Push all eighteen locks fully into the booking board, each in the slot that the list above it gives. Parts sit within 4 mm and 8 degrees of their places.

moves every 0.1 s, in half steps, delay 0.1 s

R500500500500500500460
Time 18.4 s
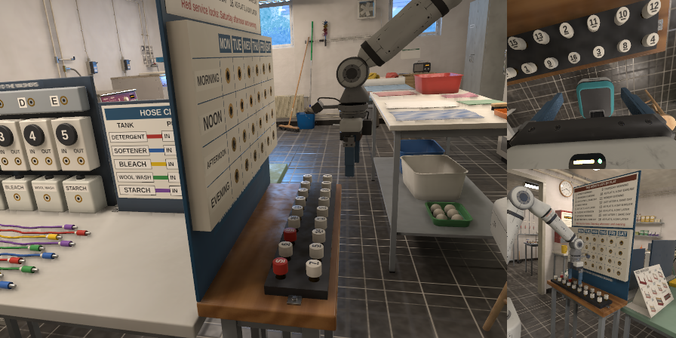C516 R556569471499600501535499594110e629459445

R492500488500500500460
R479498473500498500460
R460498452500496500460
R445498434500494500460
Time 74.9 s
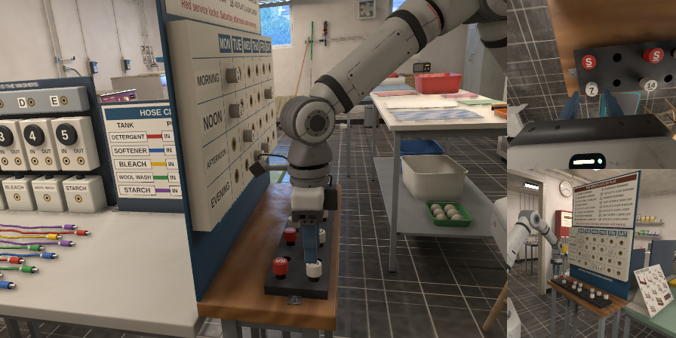C516 R518581392500600500524500597044e597479416

hold
R500522500
R502542502500502500493
R502546502
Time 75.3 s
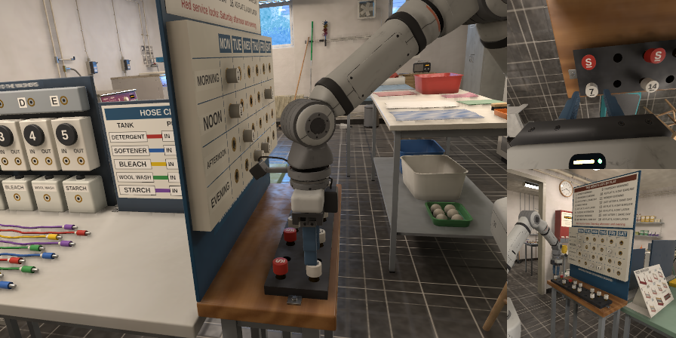C516 R519584392500600500524500597044e596479416

R500532500500500500500
R500516500
hold
hold
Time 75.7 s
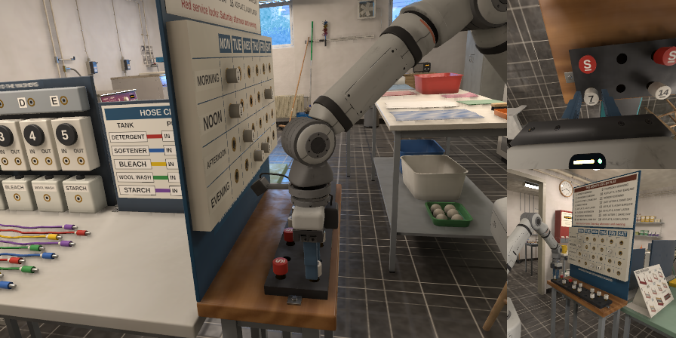C516 R519590392500600500524500597037e594481415

R502500500500500500463
hold
hold
hold
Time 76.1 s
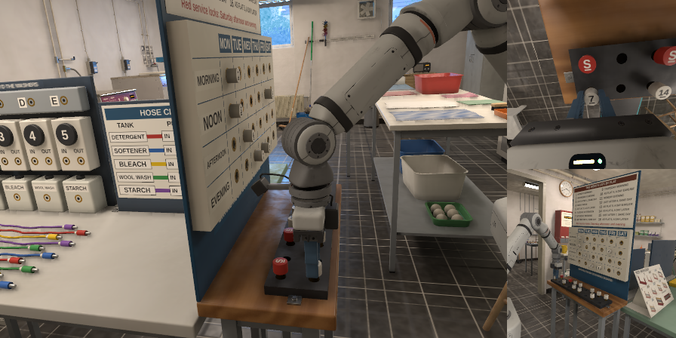C516 R519590392500600500524500597025e594481415

R500494500
R500470500
R500444502500500504500
R504432510501496516500
R511434524501492530500
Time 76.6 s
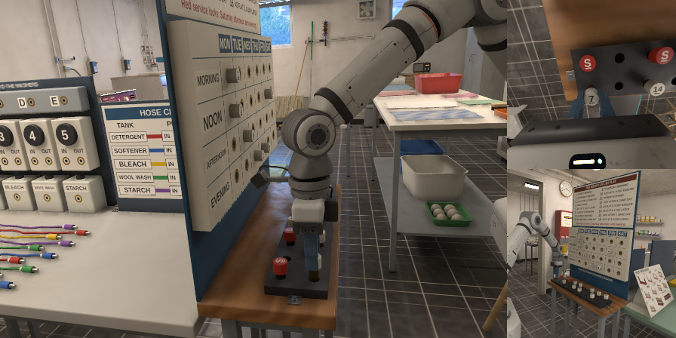C516 R519585392499600500524500597025e596479415

R514432545502494538500
R515428567502498540500
R514426584502500540500
R514428592500504538500
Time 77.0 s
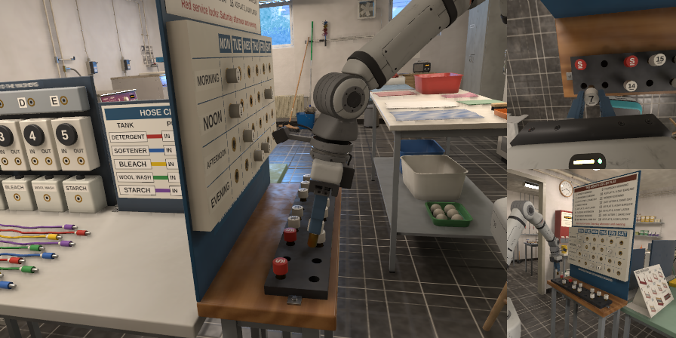C516 R521571401476597501520504598025e612466422

R512428596500506536500
R510432598501508534500
R508434600503510534500
R508434602503512532500
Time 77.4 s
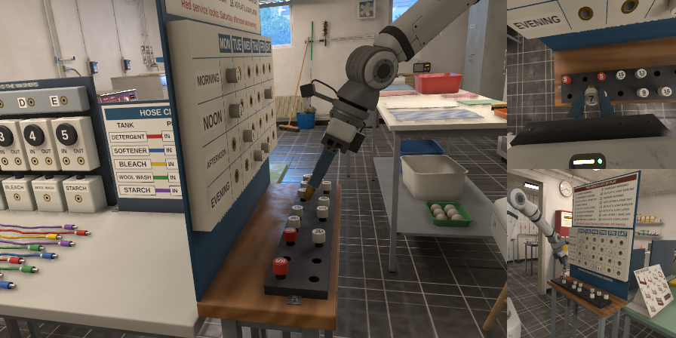C516 R524556420451587502521510597025e631458430

R508434604503512532500
R508436606503512532500
R507438608505512532500
R505438608507514530500
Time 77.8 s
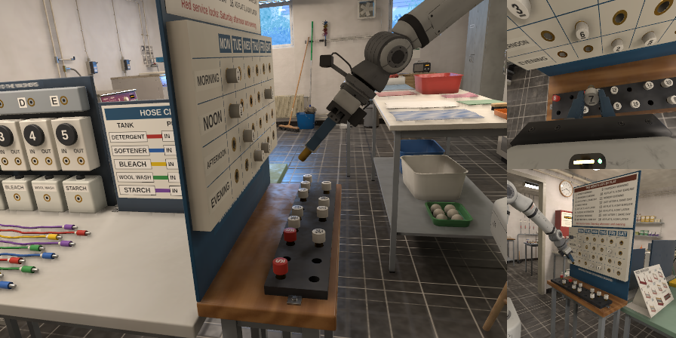C516 R526543441433574508526513596025e646454435

R503438610507514530500
R503438612509512530500
R501438614509512530500
R499438614511512530500
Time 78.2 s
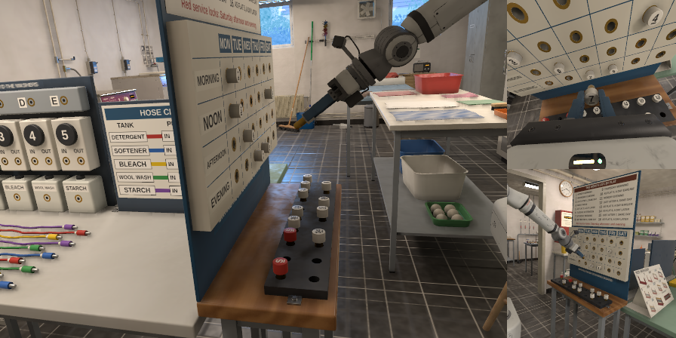C516 R527531463420558517531515594025e654453436

R499438616511512528500
R499438618513510527500
R495440616513508527500
R493444616515506527500
